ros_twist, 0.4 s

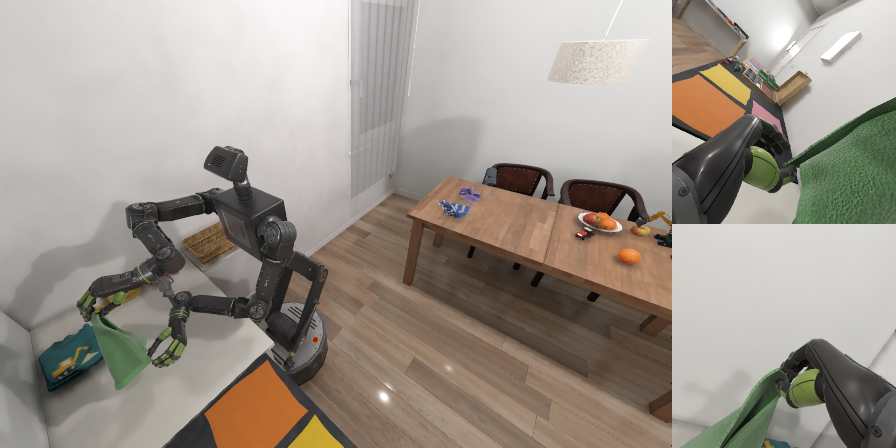R 590 84 1194, 69 -16 -71, 69 -16 71, 0, tips 17 45 122, 20 60 126, 4 57 124, -12 53 121, -27 55 109. L 557 129 965, 97 22 -8, 22 -97 0, 24, tips 15 -29 124, 21 -67 125, 4 -68 125, -12 -68 121, -28 -70 109. Base. Camera 496 874 1774, -63 -52 -58, -62 78 -4

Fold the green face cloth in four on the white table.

right_twist: {linear: {x: 0.000, y: 0.000, z: 0.000}, angular: {x: 0.00, y: 0.00, z: 0.00}}
right_gripper: {position: 0.000}
right_thumb: {thumb_x: 0.000, thumb_y: 0.000, thumb_z: 0.000}
right_index: {index_x: 0.000, index_y: 0.000, index_z: 0.000}
right_middle: {middle_x: 0.000, middle_y: 0.000, middle_z: 0.000}
right_ring: {ring_x: 0.000, ring_y: 0.000, ring_z: 0.000}
right_little: {little_x: 0.000, little_y: 0.000, little_z: 0.000}
left_twist: {linear: {x: 0.023, y: 0.001, z: -0.003}, angular: {x: 0.00, y: 0.00, z: 0.00}}
left_gripper: {position: 0.015}
left_thumb: {thumb_x: 0.000, thumb_y: -0.004, thumb_z: 0.001}
left_index: {index_x: 0.000, index_y: 0.011, index_z: 0.001}
left_middle: {middle_x: 0.000, middle_y: 0.009, middle_z: 0.001}
left_ring: {ring_x: 0.000, ring_y: 0.014, ring_z: 0.000}
left_little: {little_x: 0.000, little_y: 0.014, little_z: 0.000}
cmd_vel: {linear: {x: 0.000, y: 0.000}, angular: {z: 0.000}}
